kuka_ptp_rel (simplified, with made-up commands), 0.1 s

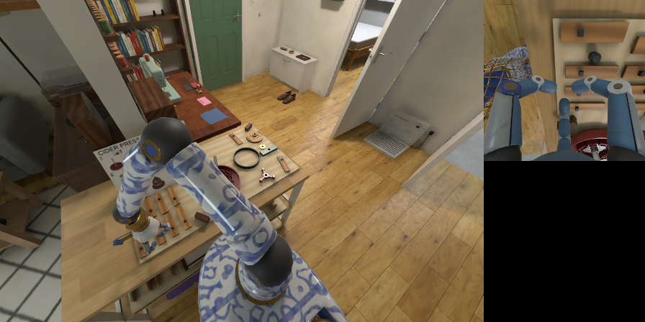R joints -15 46 28 112 -40 31 100, 399 264 95, 1 1 -100, 87 -49 0, 26, tips 0 -21 133, 18 10 133, -18 11 133. Torso joints 592. Base. Camera 5 109 854, 55 -36 -75, -55 -83 0

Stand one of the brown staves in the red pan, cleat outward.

PTP_REL {A1 3.57, A2 0.66, A3 0.04, A4 0.71, A5 -2.34, A6 -0.80, A7 -7.12}
GRIP(25.7)
